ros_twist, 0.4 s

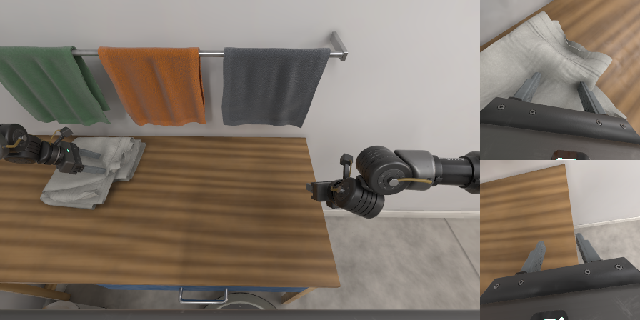R 482 -250 929, 62 4 -79, 7 -100 0, 60. L 610 519 879, 35 -51 -79, -82 -57 0, 74. Base. Head 0 52. Camera 125 0 1520, 61 0 -79, 0 -100 0

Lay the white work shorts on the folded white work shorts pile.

right_twist: {linear: {x: 0.000, y: 0.000, z: 0.000}, angular: {x: 0.00, y: 0.00, z: 0.00}}
right_gripper: {position: 0.060}
left_twist: {linear: {x: -0.001, y: -0.026, z: -0.004}, angular: {x: 0.00, y: 0.00, z: 0.00}}
left_gripper: {position: 0.074}
cmd_vel: {linear: {x: 0.000, y: 0.000}, angular: {z: 0.000}}
head: {pan: 0.00, tilt: 0.00}
